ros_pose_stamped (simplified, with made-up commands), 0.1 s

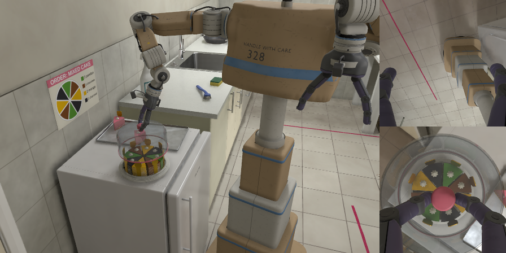R 310 -460 214, 28 -27 -92, -67 -75 1, 25, tips 0 -21 145, 0 21 146. L 429 252 502, 0 0 -100, 0 -100 0, 126, tips 0 75 146, 0 -74 147. Base. Camera 1168 307 824, -75 -46 -48, -52 85 -1
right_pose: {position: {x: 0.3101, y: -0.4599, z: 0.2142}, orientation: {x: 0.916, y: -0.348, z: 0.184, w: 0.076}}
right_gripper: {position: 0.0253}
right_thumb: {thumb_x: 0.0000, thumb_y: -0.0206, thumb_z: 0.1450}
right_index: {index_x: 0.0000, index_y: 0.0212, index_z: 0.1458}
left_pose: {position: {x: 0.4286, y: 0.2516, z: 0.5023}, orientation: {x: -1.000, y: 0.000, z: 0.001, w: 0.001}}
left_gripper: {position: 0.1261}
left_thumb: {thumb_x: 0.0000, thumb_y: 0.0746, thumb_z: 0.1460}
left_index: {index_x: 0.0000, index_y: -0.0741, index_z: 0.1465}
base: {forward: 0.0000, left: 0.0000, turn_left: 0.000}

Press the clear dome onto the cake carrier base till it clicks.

right_pose: {position: {x: 0.3104, y: -0.4598, z: 0.1824}, orientation: {x: 0.917, y: -0.347, z: 0.179, w: 0.077}}
right_gripper: {position: 0.0106}
right_thumb: {thumb_x: 0.0000, thumb_y: 0.0023, thumb_z: 0.1343}
right_index: {index_x: 0.0000, index_y: -0.0148, index_z: 0.1278}
left_pose: {position: {x: 0.4287, y: 0.2514, z: 0.5023}, orientation: {x: -1.000, y: 0.000, z: 0.001, w: 0.001}}
base: {forward: 0.0001, left: 0.0000, turn_left: 0.000}
